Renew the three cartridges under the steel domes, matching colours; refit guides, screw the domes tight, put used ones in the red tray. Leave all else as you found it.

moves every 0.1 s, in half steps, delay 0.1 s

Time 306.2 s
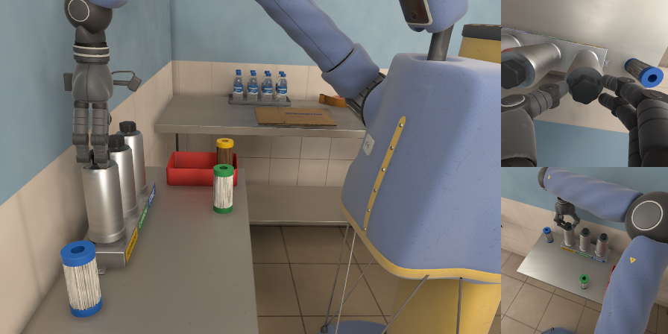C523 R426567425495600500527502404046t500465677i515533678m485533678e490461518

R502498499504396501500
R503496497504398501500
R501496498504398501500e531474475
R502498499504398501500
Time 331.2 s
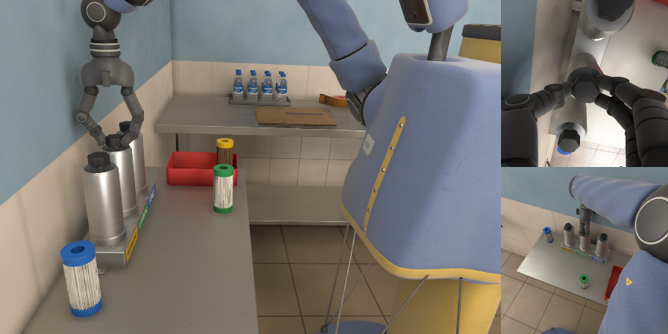C523 R424568454500600500594500535029t500473676i515525677m485525677e512441522

R506496498501424502500t500516495i500489497m500488497e495504503
R506496498500460508500t500502500i500499500m500499500e495502514
R506496500500508508500t500499500i500501500m500501500
R504496499497560505500t500498500i500503500m500503500
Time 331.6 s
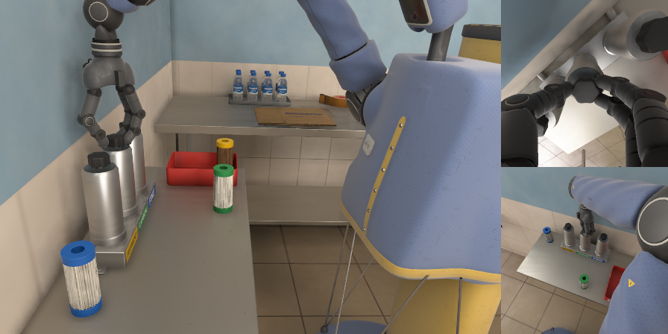C523 R425568454497600500563502578031t500472676i515525678m485525678e512441524

R501498498496592501500t500498499i500504500m500504500
R502498499496602501500t500496499i500506500m500506500
R504498499496604501500t500495500i500506500m500505500e464530530
R503498497496602501500t500497500m500504500
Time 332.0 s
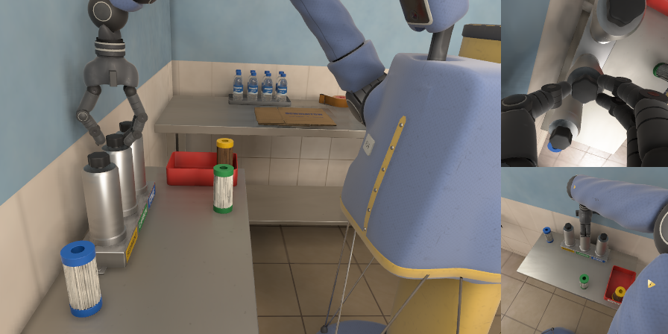C523 R425568454495600500595505530039t500468676i515529678m485529678e507445531

R503498497496602499500e467532523
R501498498494602500500
R501498498496602499500e468532521
R504498499496602499500
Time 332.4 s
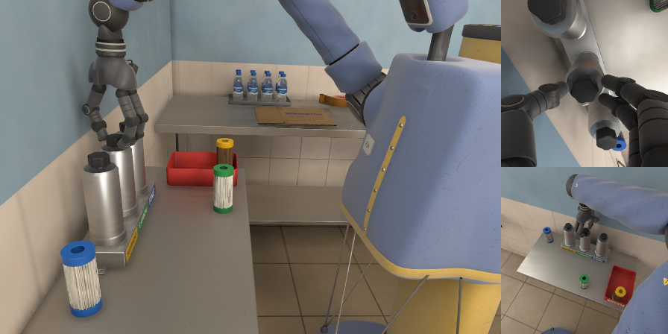C523 R425568454495600499589504454046t500465676i515533678m485533678e500452538

R503498497496602501500e469532516
R501498498496602501500
R501498498496600499500e472530513
R502498499496598499500
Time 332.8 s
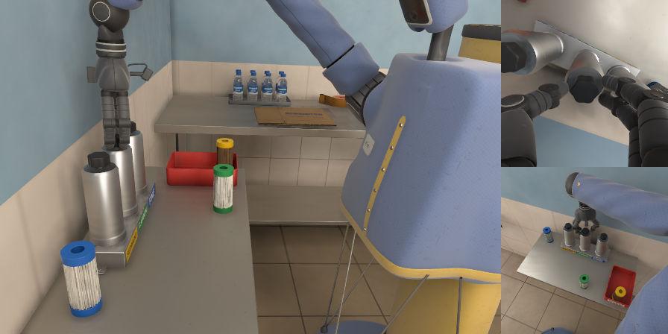C523 R425568454494600500531502405046t500465676i515533678m485533678e494458542

R504498499496598499500e474530513
R503498497496598501500
R503496497496598501500e478530510
R502496499494596500500
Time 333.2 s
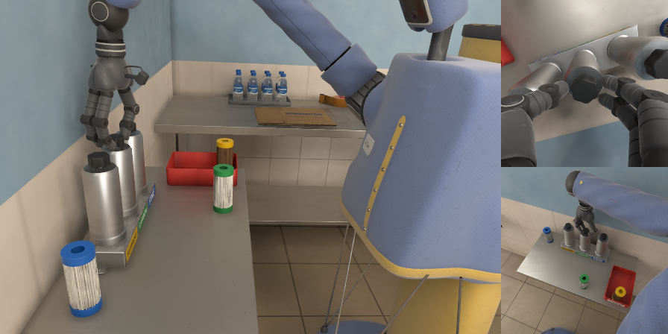C523 R425568454495600500458498409046t500465676i515533678m485533678e489464545

R502498499494596500500e478528510
R502498499496598499500
R503498497498590499500t500503500i500497500m500496500e482524501
R501500498498556494500t500511500i500489500m500489500e489512490
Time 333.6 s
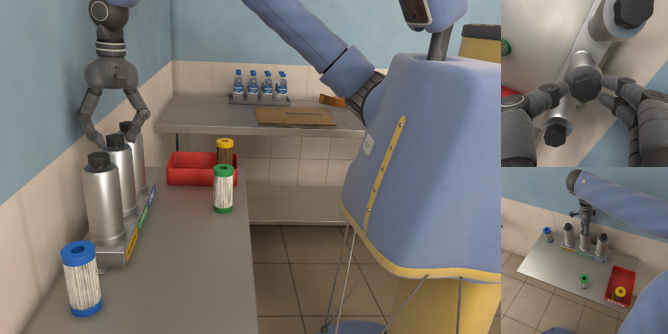C523 R425568454495600500408495461046t500465676i515533678m485533678e485469548

R501496498500520492500i500489500m500489500
R501496498500502494500t500502500i500498500m500499500e500496484
Rt500509496i500495498m500495498
Rt500521492i500487495m500487495
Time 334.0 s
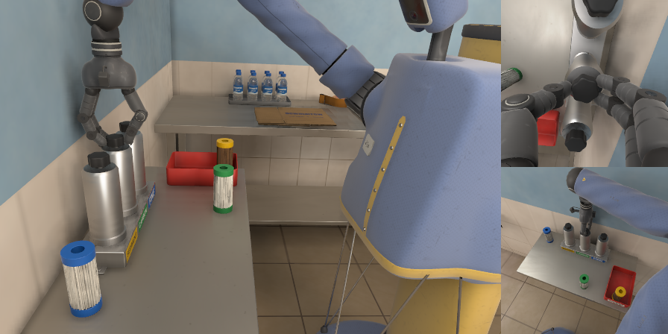C523 R425568454500600500401500485033t500470677i515526678m485525678e485470546

Rt500527489i500482493m500482493
R501496498500494500500e502496493
R501496498500460500500t500528488i500480493m500480493e522468482
R501494498500422500500t500528489e529458478
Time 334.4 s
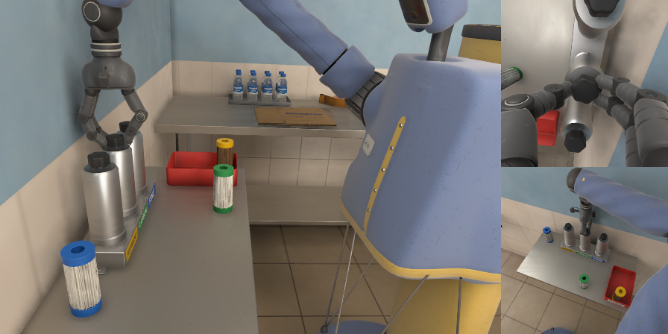C523 R425568454500600500401500483030t500472676i515525677m485524677e485469545

R501494498500410500500
R501494498500414500500
R503494497500412500500
R503494495500406500500
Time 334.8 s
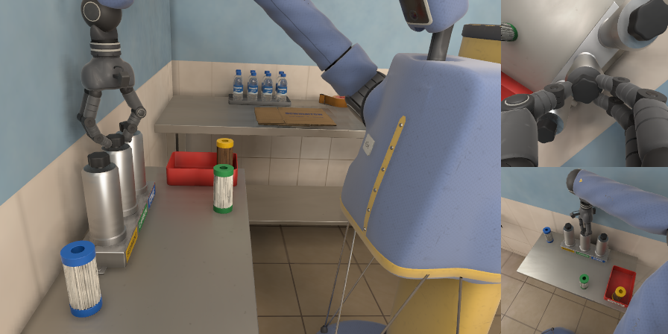C523 R425568454500600500434500425029t500473676i515525677m485524677e491461541

R503494497500400500500
R503494497500396500500e522474482
R503494497500396500500
R505494497500396500500e526472475
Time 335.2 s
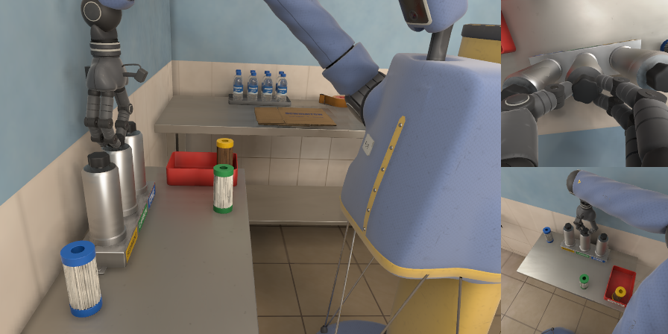C523 R425568454500600500494500400029t500473676i515525677m485524677e495457539

R505496497500398500500
R505494497500398500500e528474472
R505494497499398498500
R505494497500396500500e527474468
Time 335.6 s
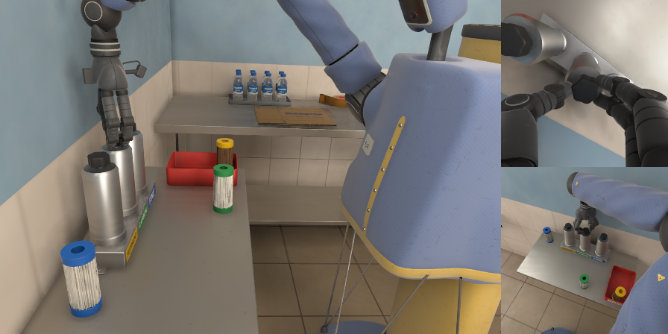C523 R424568454500600500566500424029t500473676i515525677m485524677e501450533

R505496497500398500500
R506496498500398500500e529476468
R506496498500398500500
R506496498500402500500
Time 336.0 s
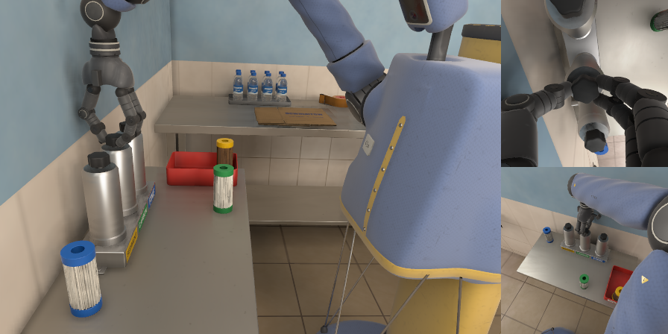C523 R424568454500600500600500492029t500473676i515525677m485524677e508444527

R504496499499406498500e513492480
R504496499499408498500e502498491
R504496501500414500500t500521492i500485495m500485495e496502499
R504496499500446506500t500507498i500495499m500495499e497502511
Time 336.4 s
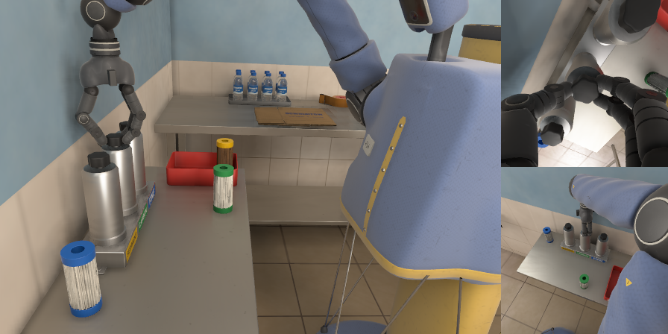C523 R425568453500600500580500560029t500473676i515525677m485524677e512441522

R504496499501488510500t500499500i500501500m500501500e495504520
R504496499500540508500t500498500i500502500m500502500
R502496499497582503500t500498500i500503500m500503500
R501498498494600502500t500497500i500504500m500504500
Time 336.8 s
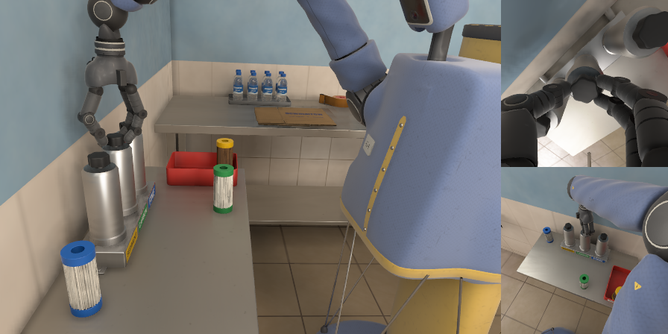C523 R425568454495600500573504569034t500470677i515527677m485526677e511442526

R502498499496602499500t500496499i500505500m500506500e466528528
R503498497496602499500t500496500
R503496497496602501500t500498500i500503500
R504498499496602499500i500502501m500502501e466532521
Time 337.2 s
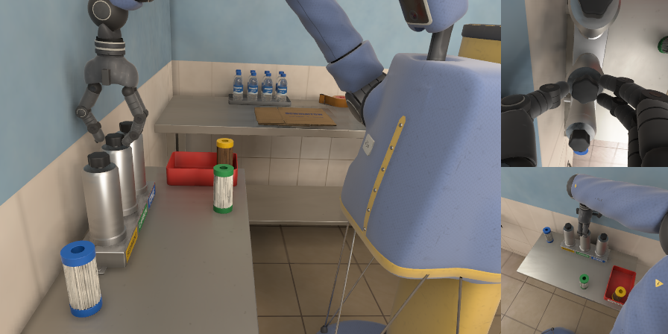C523 R425567454495600499600505499043t500466676i515531677m485531677e504447534

R502498499496602499500
R503498497496602499500e470532518
R503498497496602501500
R502498499496602501500e469532516
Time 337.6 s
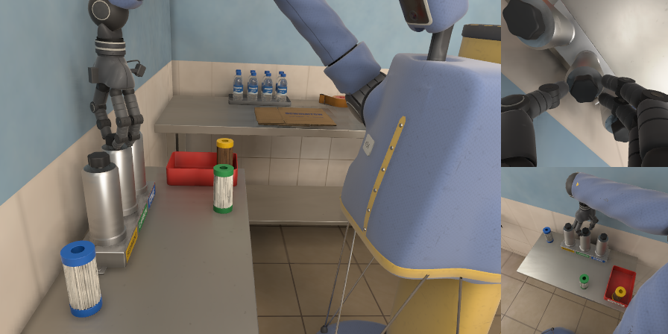C523 R425568454495600500563503423046t500465676i515533678m485533678e497455540

R501498498496602499500
R501498498494600500500e472532513
R503498497496598499500
R504496499496596499500
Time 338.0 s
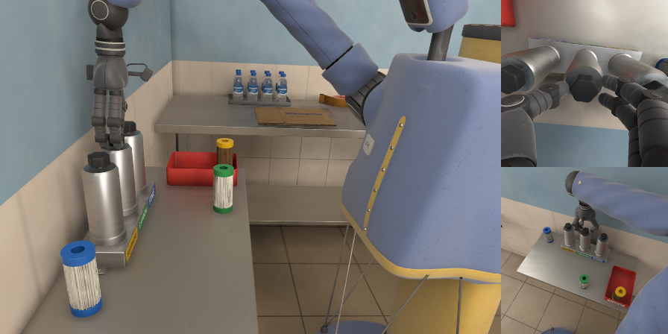C523 R425568454495600500501500400046t500465676i515533678m485533678e493460543

R501498498496596501500e476528510
R502500499496598501500
R503496497496596499500e480526509
R504498499496596499500
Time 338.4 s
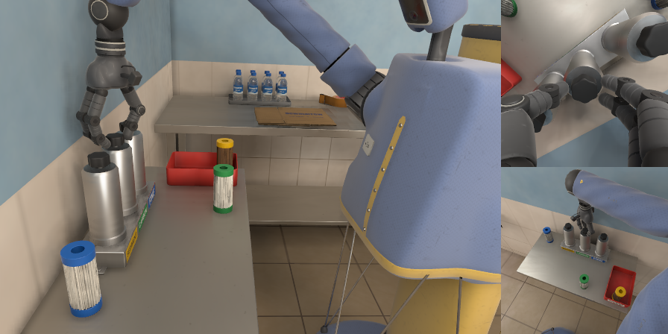C523 R425568454495600500434496425046t500465676i515533678m485533678e488466546

R503498497496596501500i500499500m500499500e479528507
R501500498497572497500t500509500i500490500m500490500e485518498
R501496498500532492500t500511500i500488500m500489500e496502485
R501496498500506492500t500501500i500499500m500499500
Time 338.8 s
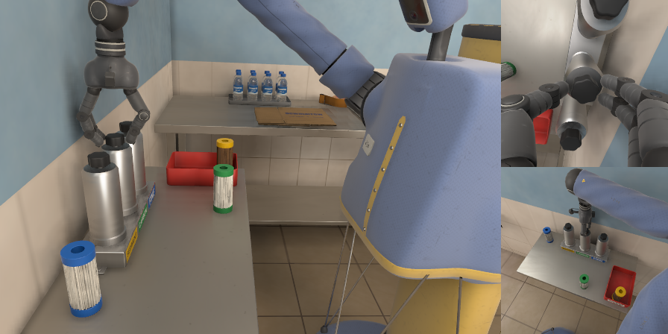C523 R425568454496600500402496482042t500467676i515531678m485531678e484470547

R501496498501500496500t500506498i500497498m500497498
Rt500516493i500489495m500489495
Rt500527489i500480493m500480493
Re501498498
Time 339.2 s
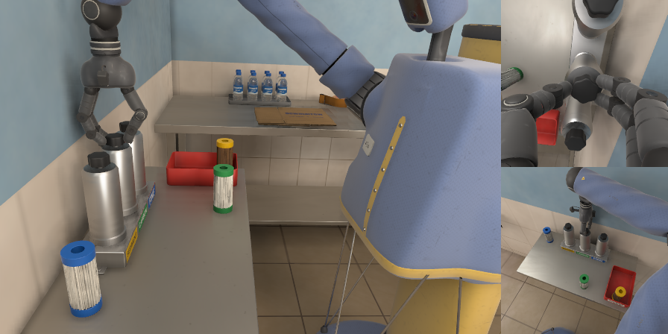C523 R425568454500600500401500485032t500471676i515526677m485525677e484470545

R501496498500474500500t500527489i500480493m500480493e521470486
R501496498500434500500e532456479
R503496497500414500500m500481494
R501496498500414500500
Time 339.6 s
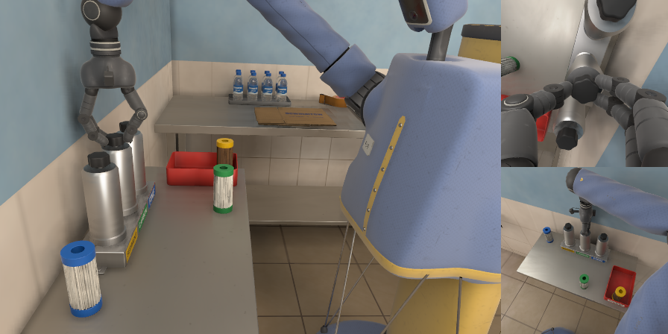C523 R425568454500600500411500455029t500472675i515524677m485524677e490463542

R501496498500414500500
R503496497500408500500
R503496497500402500500
R503496497500398500500e522476480
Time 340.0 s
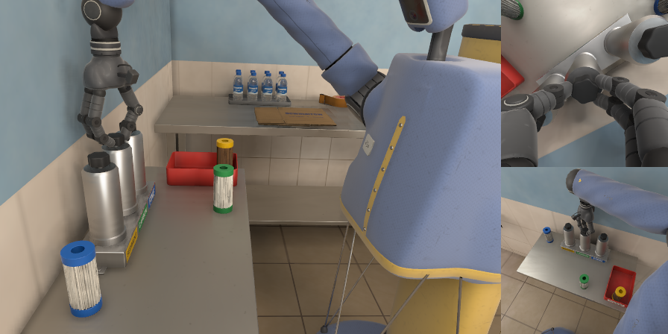C523 R425568454500600500450500413029t500472675i515524677m485524677e492460541

R503496497499398498500
R503496497500398500500e524472473
R503496497500396500500
R503496497500396500500
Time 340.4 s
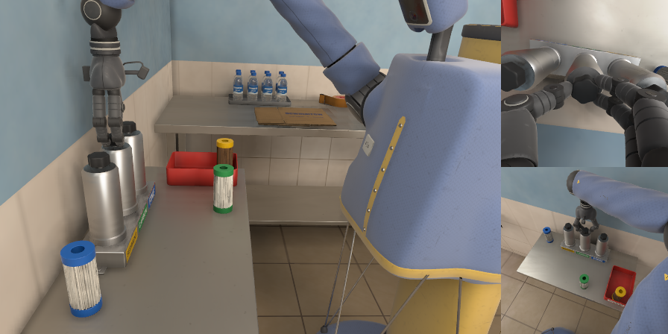C523 R425568454500600500525500403029t500472675i515524677m485524677e498454537

R503496497500398500500e525476471
R503496497500398500500
R505496497500398500500e528474466
R503496497500398500500
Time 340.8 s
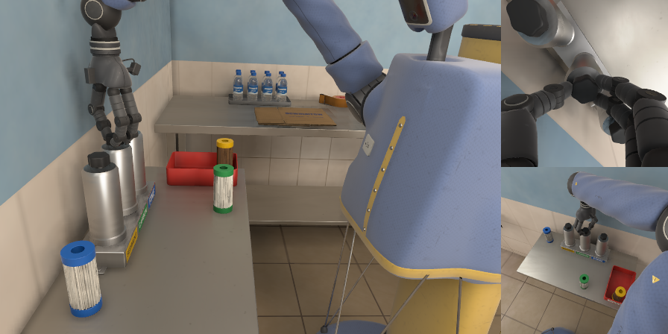C523 R425567454500600500586500448029t500472676i515524677m485524677e504448531

R503496497500398500500
R503496497500400500500e526480466
R503496497500404500500e520486472
R503496497500406500500e507496486
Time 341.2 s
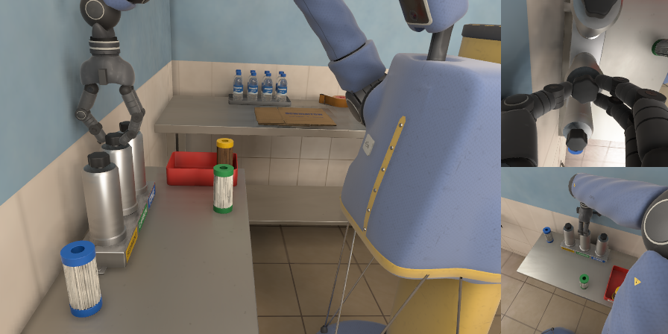C523 R425567454500600500598500522029t500472675i515524677m485524677e511442524

R504496499500408500500t500526490i500482494m500482494e497502497
R504496499499432504500t500513496i500491497m500491497e496502507
R506496498501470510500t500499500i500501500m500500501e496502518
R504496499499520511500t500498500i500501500m500501500
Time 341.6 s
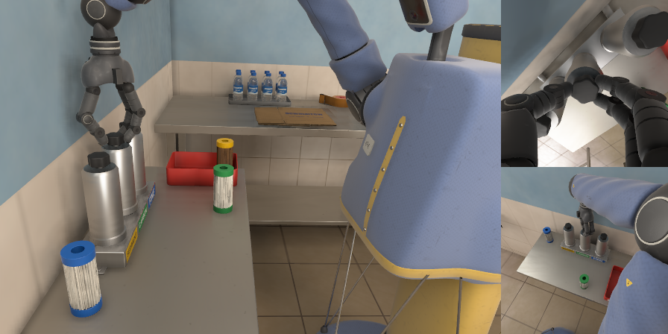C523 R425567454499600500565501576030t500472676i515524677m485524677e512441523

R503496497497568505500t500498500i500503500m500503500
R501498498496596501500t500497500i500504500m500504500
R499500498496602499500i500504500m500504500e464530528
R502498499496604499500i500504500m500504500
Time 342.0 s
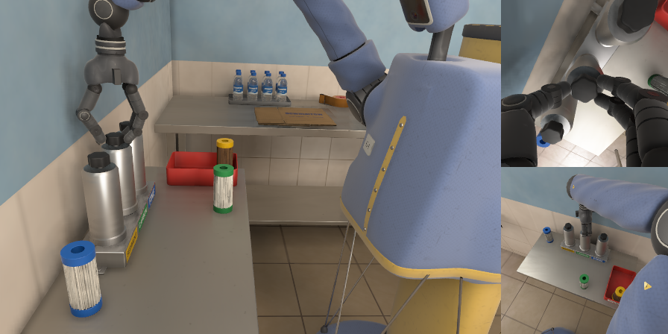C523 R425567453495600500589505545036t500468676i515528677m485527677e509444530

R504496499496604501500i500503500m500504500
R503498497496602501500t500499500i500503500m500504500e467530525
R503498497496602499500
R501498498496602499500i500502501e468532519
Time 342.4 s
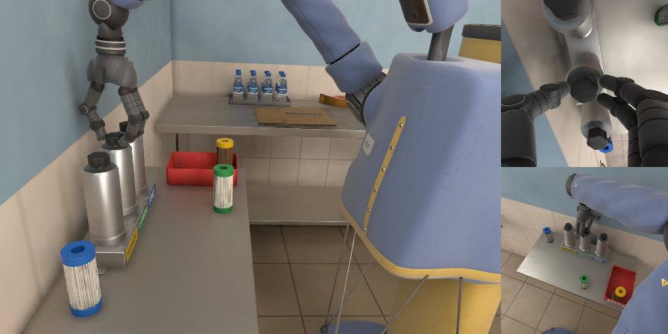C523 R425567454495600500591505459043t500466676i515532677m485532678e500451537

R501498498496602499500
R504498499496602501500e470532518
R502498499496602501500t500499500
R503498497494600500500e473530515
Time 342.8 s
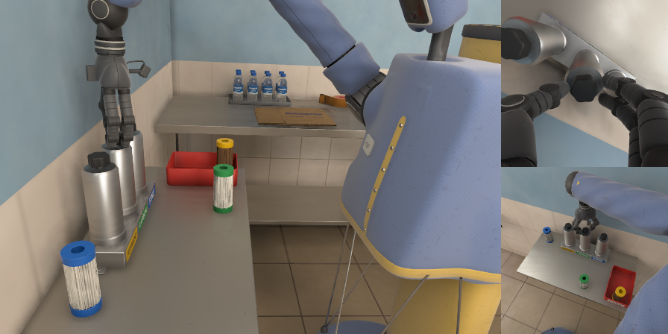C523 R425567454495600500545502411045t500466676i515534678m485533678e496456541

R501498498494600500500
R504498499496598499500
R504498499496596499500e475528509
R501498498496596499500
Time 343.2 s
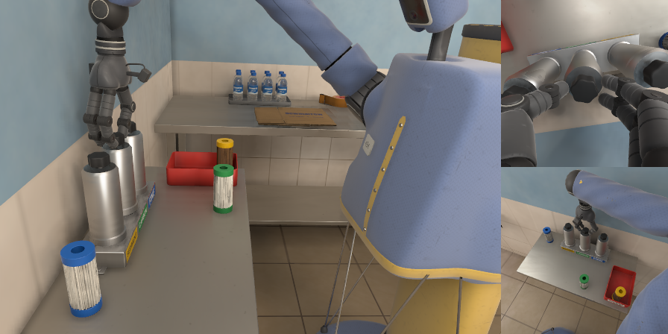C523 R425567454495600499472498404046t500465676i515534678m485533678e490462545

R501496498496596501500
R502498499496598501500e479528506
R503498497496598499500
R503496497496586499500t500505501i500494500m500495501e484522500
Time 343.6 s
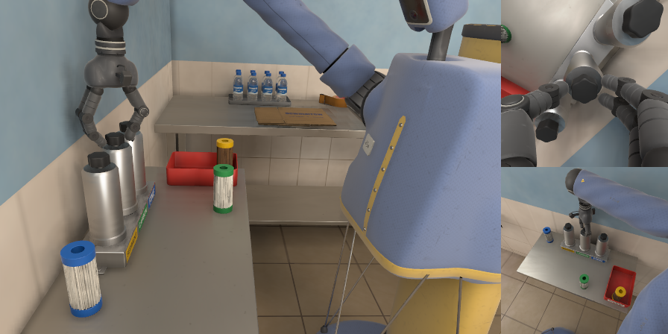C523 R425567454495600500415495448046t500465676i515534678m485533678e486468547

R502498499498548494500t500511501i500488500m500489501e493506489
R501496498501514489500t500508500i500493500m500493500
Rt500508497i500494498m500494498
Rt500517493i500488496m500489496
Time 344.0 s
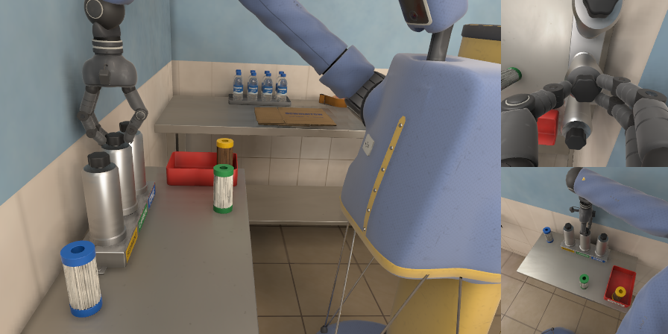C523 R425567454500600500401500485033t500470678i515527679m485526678e485470545

Rt500527488i500481493m500483493
Rt500527488i500481493m500483493
R501496498500488500500t500529488i500479493m500480493e513482493
R501494498500450500500m500481494e530458482
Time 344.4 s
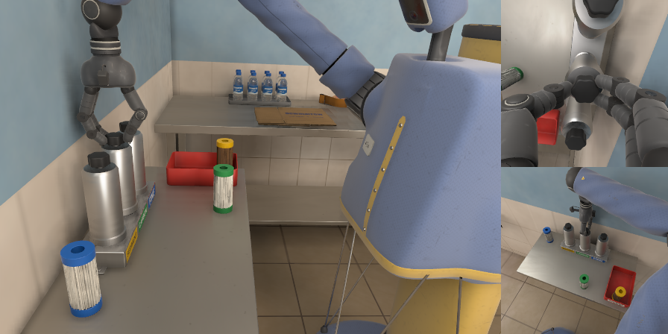C523 R425567454500600500401500485030t500472676i515525677m485524677e485470545

R501494498500418500500e532460479
R501494498500410500500
R501494498500414500500
R501494496500412500500
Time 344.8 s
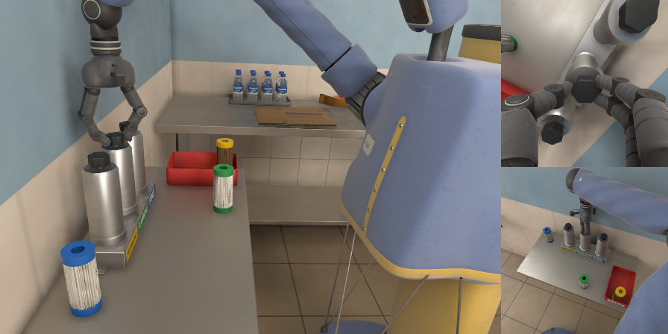C523 R425567454500600500425500434029t500472676i515525677m485524677e491461541

R503494495500402500500
R503494497500398500500
R503494495499396498500e521474478
R503494495500396500500
